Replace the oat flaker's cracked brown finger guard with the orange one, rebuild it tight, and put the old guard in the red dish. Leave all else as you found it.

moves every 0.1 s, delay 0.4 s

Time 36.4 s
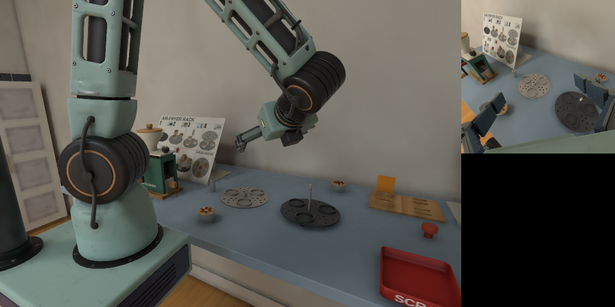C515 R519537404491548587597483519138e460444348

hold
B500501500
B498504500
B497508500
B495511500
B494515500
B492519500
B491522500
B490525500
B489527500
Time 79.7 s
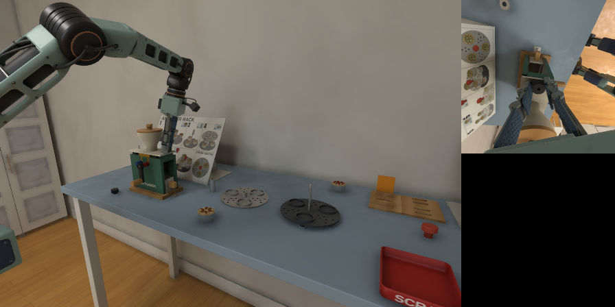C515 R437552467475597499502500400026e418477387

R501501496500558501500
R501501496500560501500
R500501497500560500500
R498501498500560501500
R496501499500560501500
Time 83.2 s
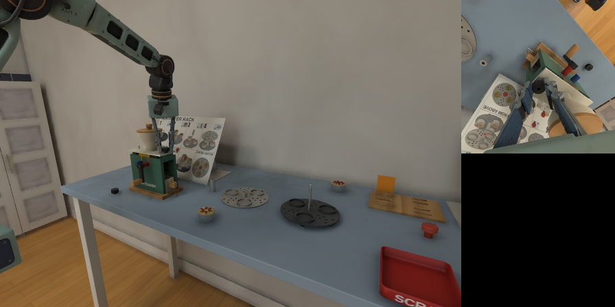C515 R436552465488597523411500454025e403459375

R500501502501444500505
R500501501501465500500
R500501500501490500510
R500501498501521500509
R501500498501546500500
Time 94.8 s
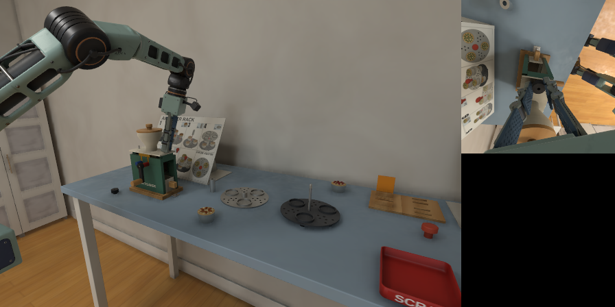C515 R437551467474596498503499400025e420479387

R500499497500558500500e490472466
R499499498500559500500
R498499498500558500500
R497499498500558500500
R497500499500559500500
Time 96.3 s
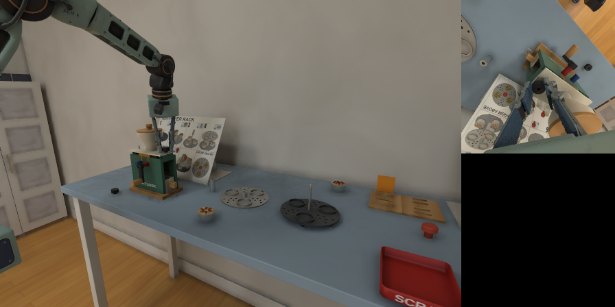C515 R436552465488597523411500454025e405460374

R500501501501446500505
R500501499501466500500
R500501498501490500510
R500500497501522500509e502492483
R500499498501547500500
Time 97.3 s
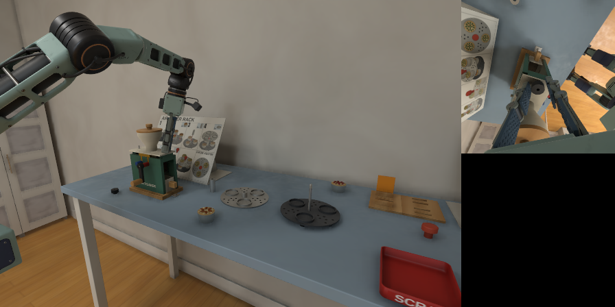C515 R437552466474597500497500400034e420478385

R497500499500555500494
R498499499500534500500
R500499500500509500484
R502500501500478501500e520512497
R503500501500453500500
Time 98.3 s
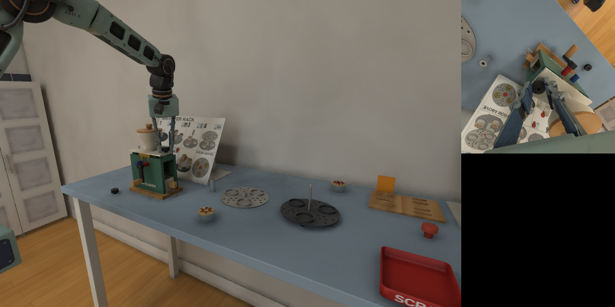C515 R436551465488597522411500454025e405461374

R500501501501447500505
R500501499501466500500
R500501498501491500510
R500501497501522500509e502492483
R500500498501546500500
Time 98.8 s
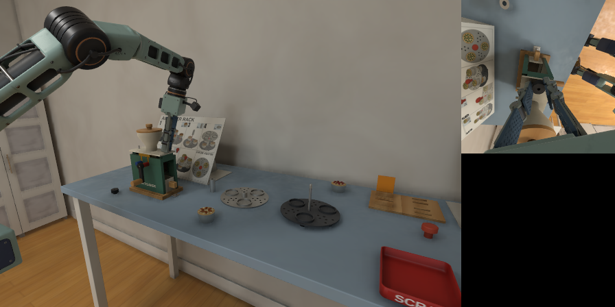C515 R437551467474597498503499400024e420479387

R499499497500558500500
R499498497500560500500
R498499498500558500500
R498500498500559500500
R498500499500559500500
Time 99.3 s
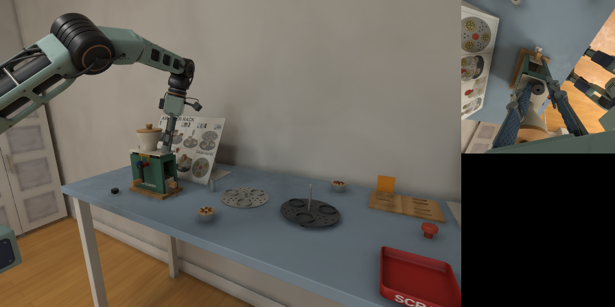C515 R437552466474597500499500400034e420478385

R497499499500554500494
R498499500500533500500
R500499500500508500487
R502500500500478501500e520512497
R503500500500453500500
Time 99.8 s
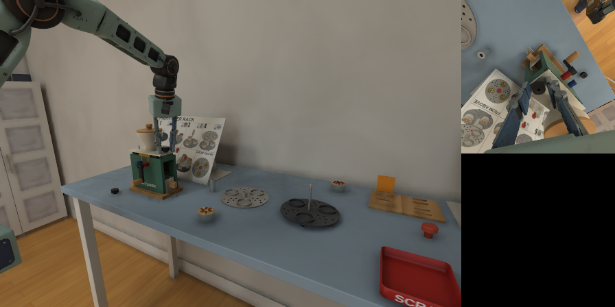C515 R436552465490597523409500459034e404460374

R503500501500442500500
R502500502500442500500
R501500502501441500490
R501500502502440500500
R500500502501442500500
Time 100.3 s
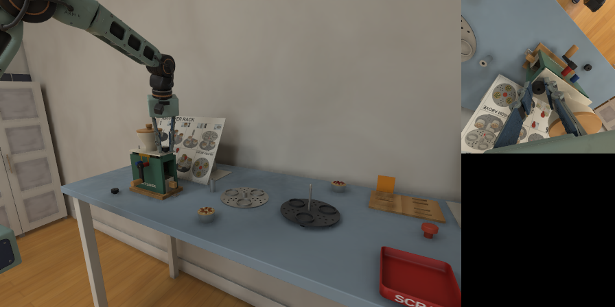C515 R436552465488597523411500453025e405461374

R499501501501446500505
R499501499502467500500
R499501498501491500510
R500500496500522500509e502493484
R500499498500547500500
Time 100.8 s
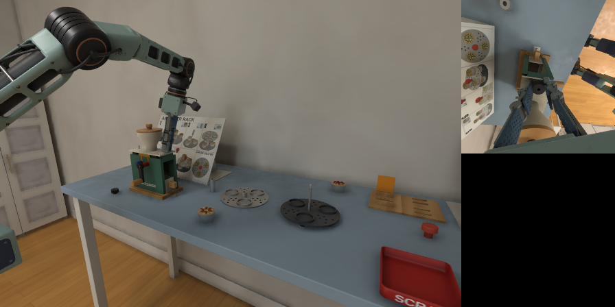C515 R437551467474597498504499400025e420479387

R500499497501557500500
R498499498501558500500
R498499498500558500500
R498500498500558501500
R498500499500559501500
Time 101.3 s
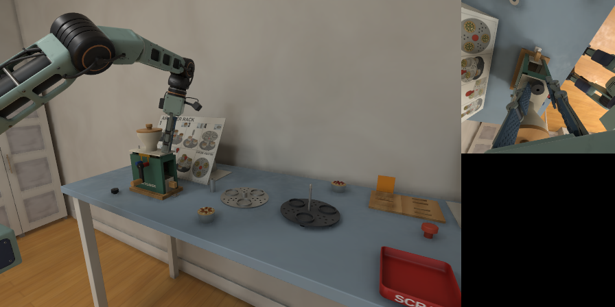C515 R437552466474597500497499400034e420478385

R498499499500554500497
R498499500500534500500
R499500500500513500500
hold
R500500500499500500500
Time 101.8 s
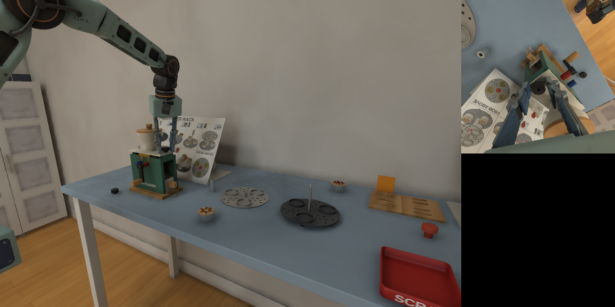C515 R436552465489597524409500459034e404460374

hold
hold
hold
hold
R501499501501475500486e521512496
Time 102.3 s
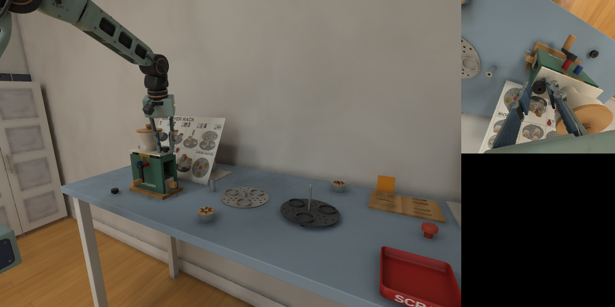C515 R436552465497597526401500489031e397456374

R502499501501450500500
R505501500500443500500
R502501502500440500500
R501501503501440500500
R501501503501441500500
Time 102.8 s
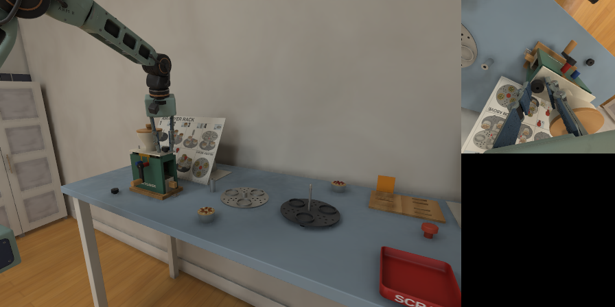C515 R435551465491597524407500464029e401458373

R500501502501441500490
R499501502501445500505
R499501500501466500500
R499501499501490500510
R500501497501522500509e502493483
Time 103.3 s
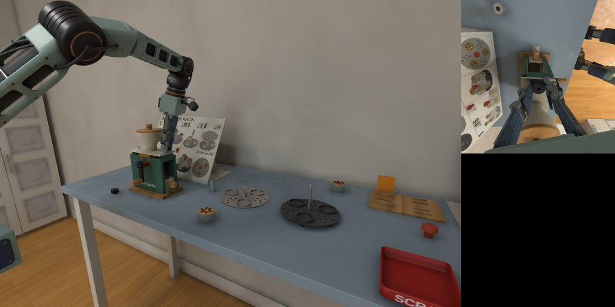C515 R437551467474597501492499400025e419476383

R500500498501547500500
R500499497500557500500
R499499497500559501500
R498499498500558501500
R498499498500558500500
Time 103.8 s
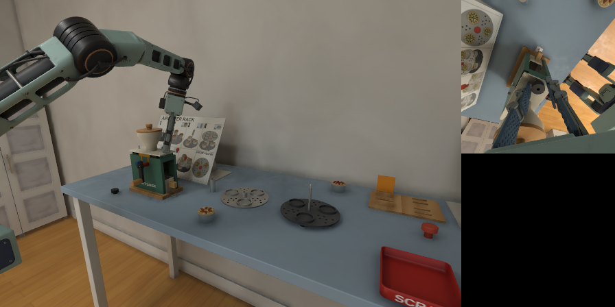C515 R437552467475597498509500400034e421481389

R497499499500558500500
R497500499500554501494
R499500499500534501500
R500499500500508500484
R502500501500478500500e519511497
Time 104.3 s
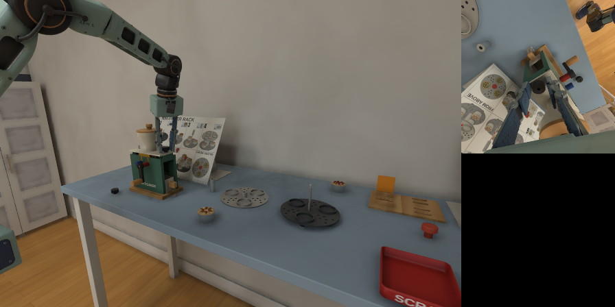C515 R436551465487597522414500448034e409464374

R503500501500453500500
R503500501500443500500
R503499501501445499500
R502498501501465499500
R500497500500487500490
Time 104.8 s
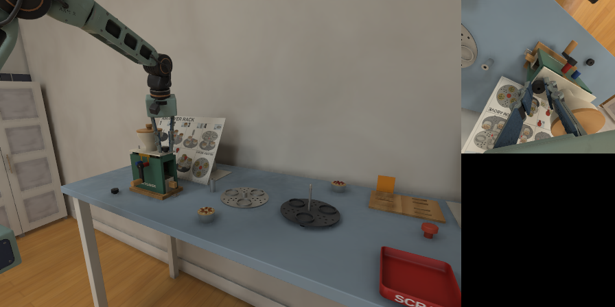C515 R436551465490597524407500464025e401458373

R500497500
hold
hold
hold
hold
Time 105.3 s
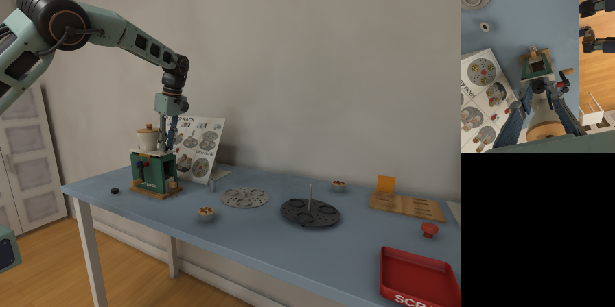C515 R436550466478597514447500415025e415470377

hold
R500494499
R499487497500502500500
R493484485500509500500
R486486471500516500500
R483496461500523500500
R484510460500528500500e458469467
R488526465500529501500
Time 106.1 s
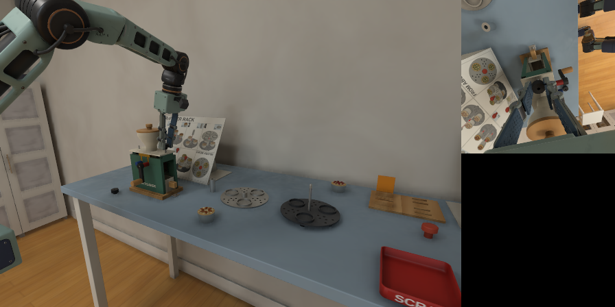C515 R436547465478597514446500416024e414468377

R493538470499528501500
R499546478499525501500
R502550485499522500500
R505550491500519500500
R505550494500517500500
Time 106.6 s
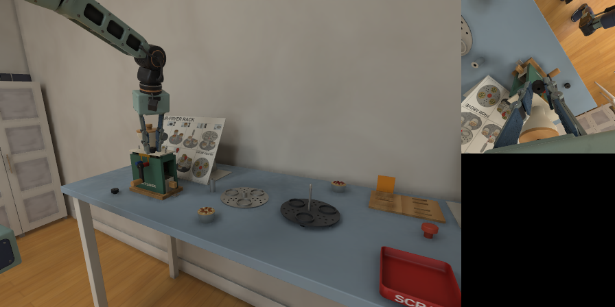C515 R429550446487596523415501447024e395453360

R505546496500513499500
R504541498500509499500
R503530499499505499500
R501522499
R500515500
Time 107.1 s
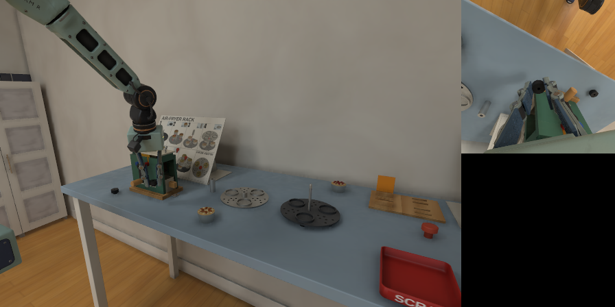C515 R430577438495596526401499485024e397454362

R500513500
R501507500500500500500
hold
hold
R500503500
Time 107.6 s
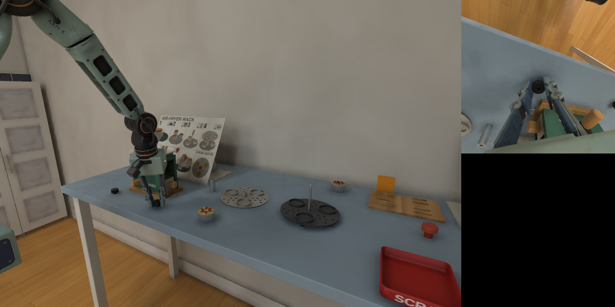C515 R431593438498597526400500494024e405459368

R500502500
R500501500
R501501500500500500515
hold
hold
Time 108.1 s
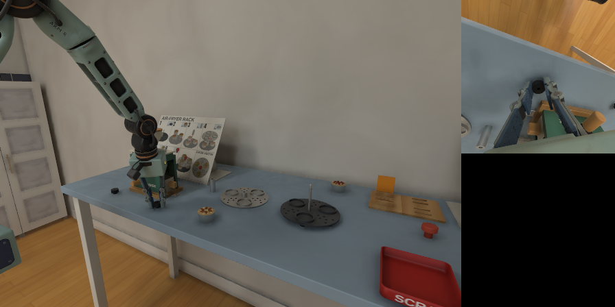C515 R431593438498596526400500494024e405460368

hold
hold
R499496500
R498488500500500500503
R494476499498502499500
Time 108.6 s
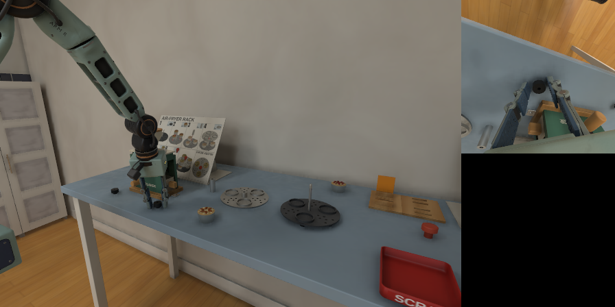C515 R432593438498596526400500495039e405460368

R487468498496505499510
R474467498493509498500
R463471498490514497511
R460471501490517495500
R461469504491518493514
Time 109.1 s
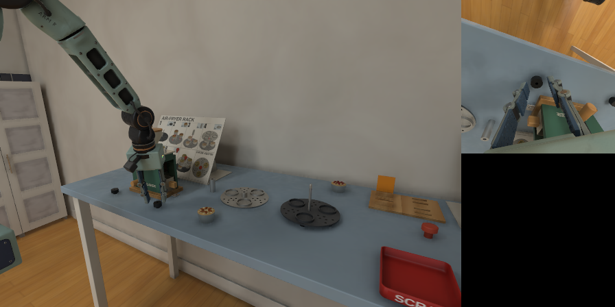C515 R430586437500597524400501497044e401456367

R466467508494518492500
R470464514496519491516
R476462520500521490500
R481462525504521489515
R489464528507521489500
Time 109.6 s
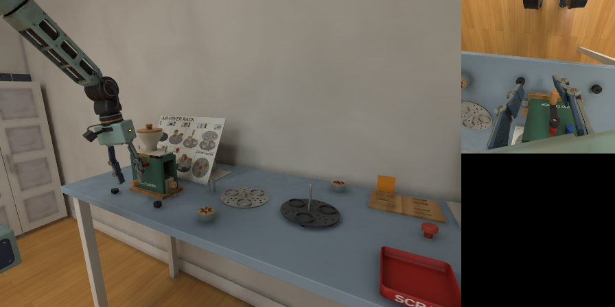C515 R411569437515599508404512525070e372446370

R495466532511522488514
R502472533514520489500
R506475532516519490512
R510479531517519491500
R513483529519519492508
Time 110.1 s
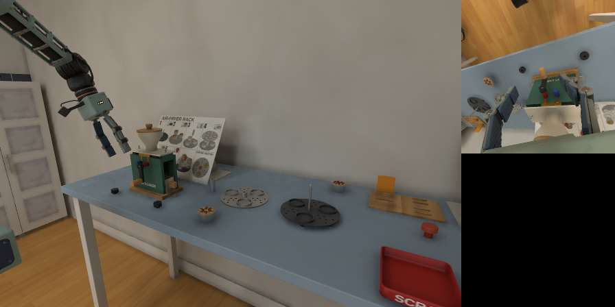C515 R400548450537593504426527561092e360444369

R514488526518516493500
R513491522516513495500e509503509
R509495515512509496500
R506497508507506497500
R502498504504502499500
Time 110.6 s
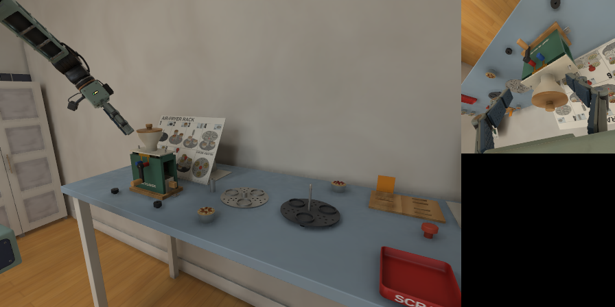C515 R404536466555582515457512589114e362445374

hold
R501500499500500500500
hold
hold
R503504501
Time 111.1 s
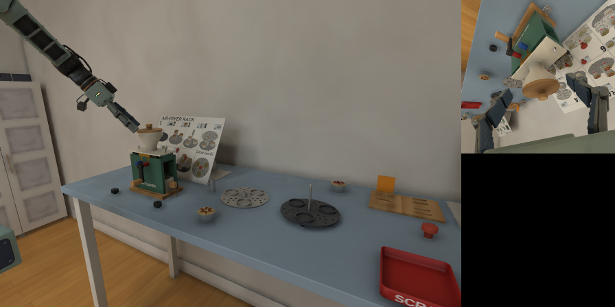C515 R408534473561577520469499595114e365446378

R506508503500501500495
R510513505
R513516505500501499492
R514517504
R513516504500500500497
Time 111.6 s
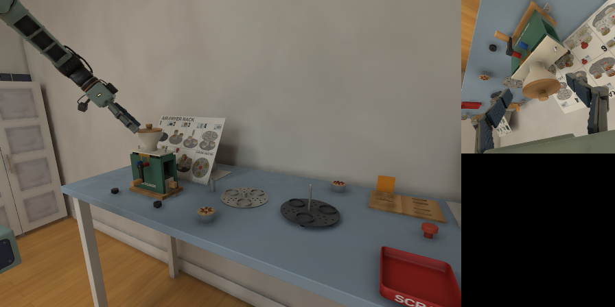C515 R409535473561577520469500595114e365446378

R511513503
R508510502
R504505501
hold
hold
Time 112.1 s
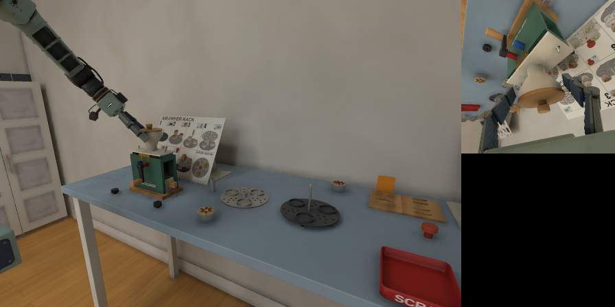C515 R415543475562577519471500596101e371449384

R500500500500500500479
hold
hold
hold
hold
hold
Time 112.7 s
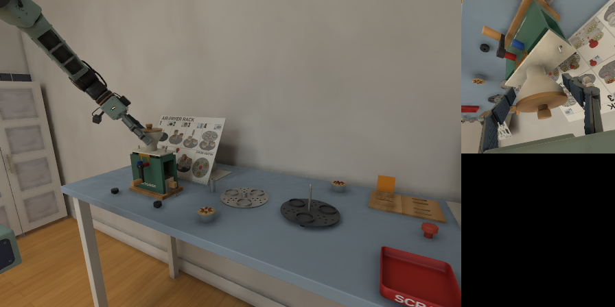C515 R417545476562576519471500596101e372449386

hold
R500500500500500500490
hold
hold
hold
hold
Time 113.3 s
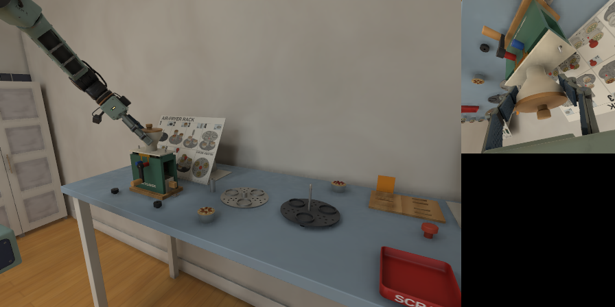C515 R417545476562576519471500596087e372449386

R500493500
R499486500
R497477501
R492473505
R480477516
R469486525
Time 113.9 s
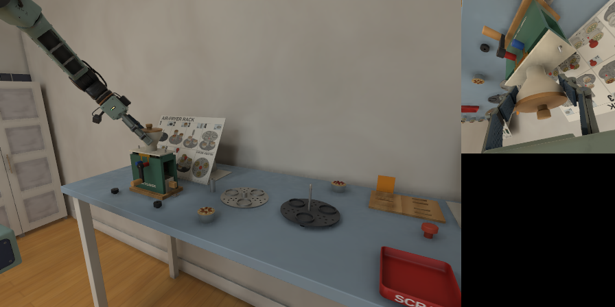C515 R417544476562577519471500596087e372449385

R464490530
R463489531
R464491531e502513529
R463496531e501516532
R464506530
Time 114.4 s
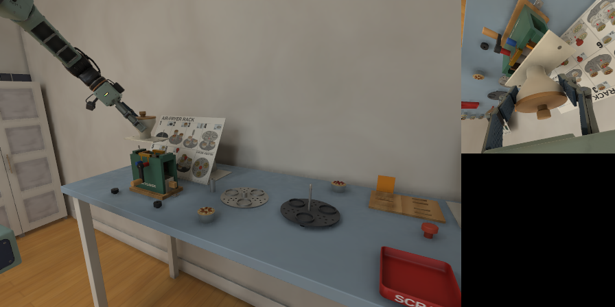C515 R409533482561577519471500596087e370449386

R466517528
R470528523
R475536518
R478541514
R480543512
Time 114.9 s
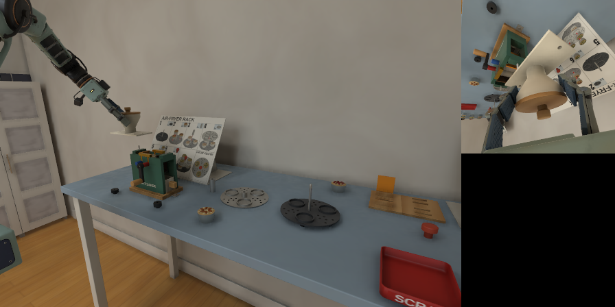C515 R388531498562577518471500596087e369457403

R484544509e497521523
R485545507e498522523
R487544506
R489542505
R494539502
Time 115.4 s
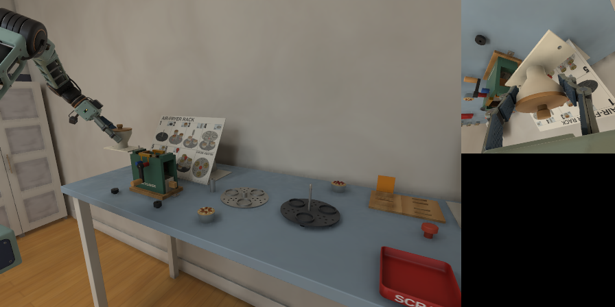C515 R374551508562576519471500596087e365468419

R497536501
R499528500
R499521500
R500515499
R501510500e503507504
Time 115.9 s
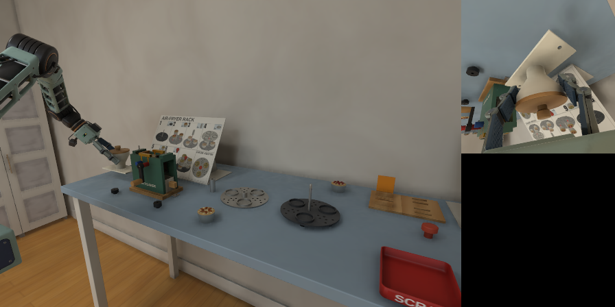C515 R368575511562576519471500596087e362479429

R500505500
hold
hold
R500505500499500501518
hold
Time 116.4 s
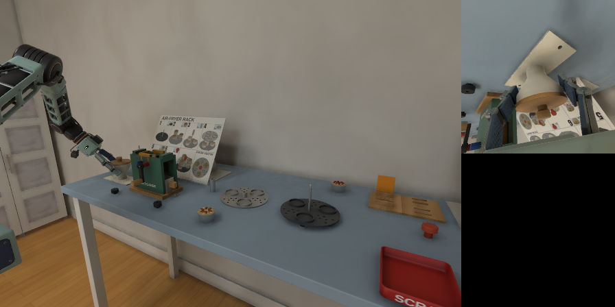C515 R368585511562576519470500596087e361484433

hold
hold
hold
hold
R498497499
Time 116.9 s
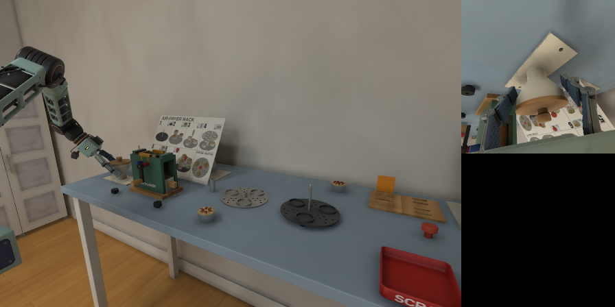C515 R368587511562577519470501596100e362485433

R494493498
R489485497
R483477496
R481471493
R482469489500499500500
R494469483499495501490
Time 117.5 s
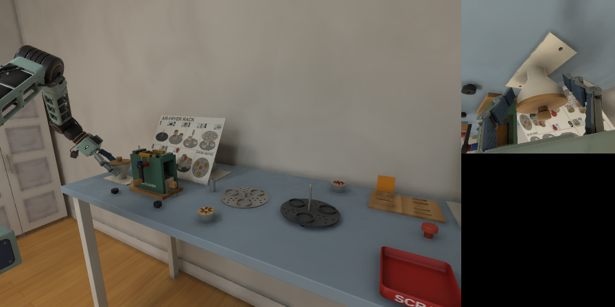C515 R367585510561577519470500596105e361484433

R514472475498491501500e519466467
R529475470497489502480
R534476469497487502500
R535476471498487502484
R536477473498488502500
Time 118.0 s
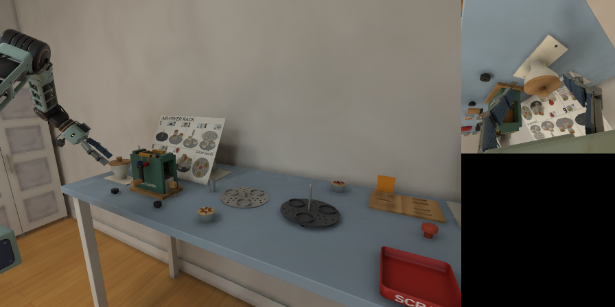C515 R359570505560577521467500594103e359474425

R538478475498489501482
R539479477499489501500
R541481478500488501481
R543482479500488501500
R545485481500489500481
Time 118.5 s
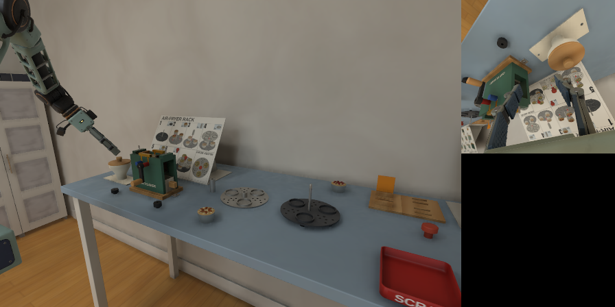C515 R378557489552580532445502584072e369454398

R546488483501490499500
R547493484502490499480
R549496484502490498500
R546501487503491498484
R540509489503492498500
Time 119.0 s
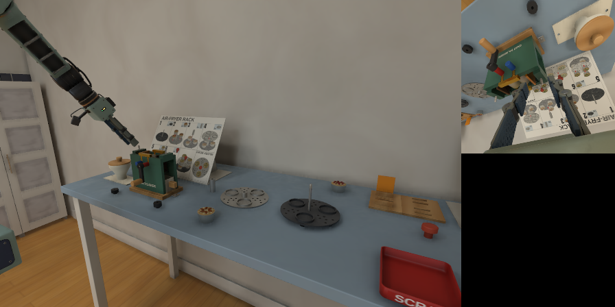C515 R401547478542580542428501569041e365445373

R528513492502495498500
R513514496
R501510500
R498505500
hold
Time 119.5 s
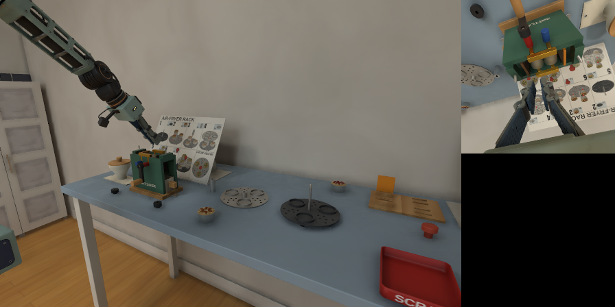C515 R425547471535577553417499556013e368445368

hold
hold
R500504499499499500500
R500508499499498500500
R501511499
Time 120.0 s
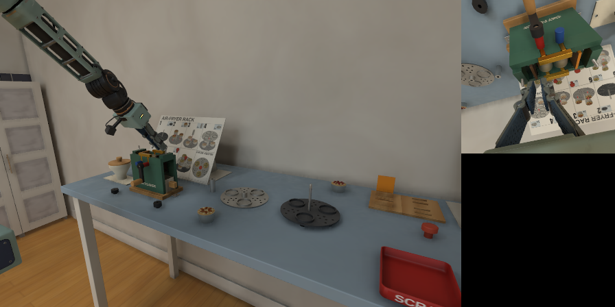C515 R428551470535576554416500555013e371445370

R500512500
R500511500
R500509500
R500505500
R500503499500500500487
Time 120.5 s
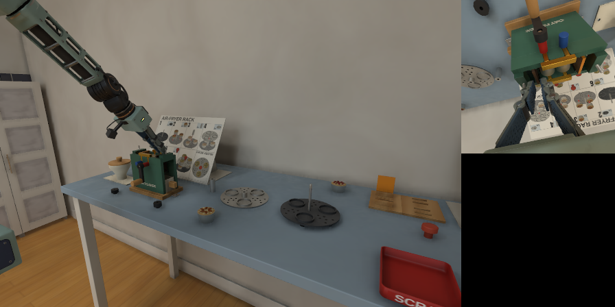C515 R429555470534577554415500553013e373446371

R501502498
R502502498
hold
hold
hold
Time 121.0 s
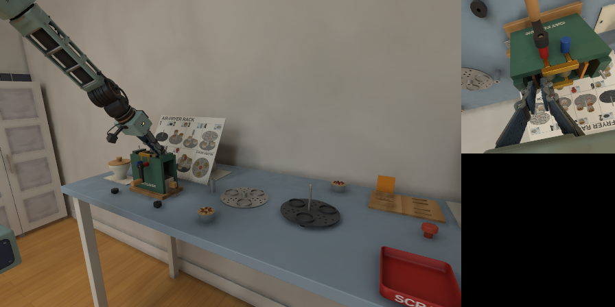C515 R428558470534577554415500553009e373446374

R501494500
R501487500
R501478500e500497483
R501471500e496496482
R500468500e491496484
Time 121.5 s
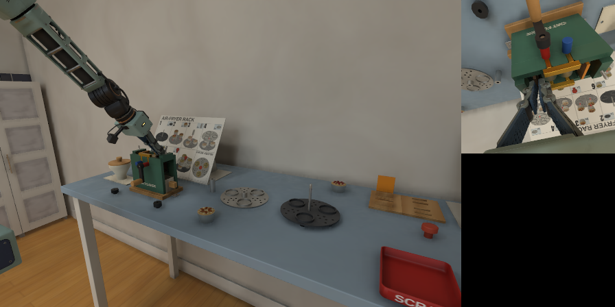C515 R429558469534577554415500553004e373446373

R500468500
R503467500500499499500
R507466500500497497500
R519468498499493492500
R531478495498489488500
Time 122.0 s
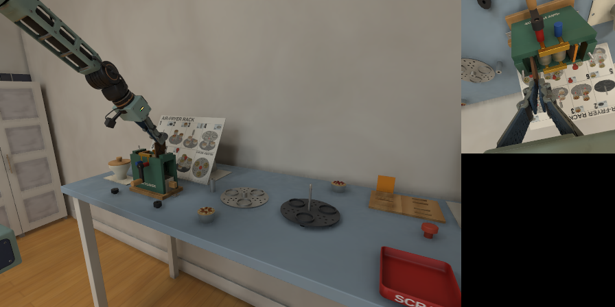C515 R429544469534577554415500553004e371445365

R537501489498487485500
R536523483497487484500
R530537480497487484500
R524542480496488485500
R520543479496489485500
